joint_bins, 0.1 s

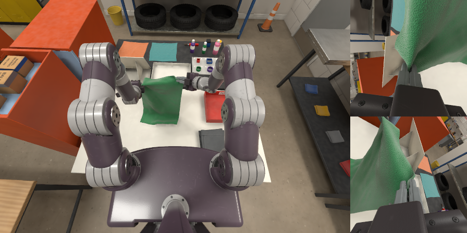R joints 0 57 6 100 -60 -56 -40, 587 -24 366, 55 72 -42, 66 -7 75, 7. L joints 4 39 27 108 -1 -49 -91, 566 219 340, 81 4 -58, -58 0 -81, 5. Torso joints 960. Base. Head 0 63. Camera 8 0 1015, 45 0 -89, 0 -100 0

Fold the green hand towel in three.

127 137 126 117 129 130 130 18 128 136 127 118 128 128 128 0 128 128 128 128 128 128
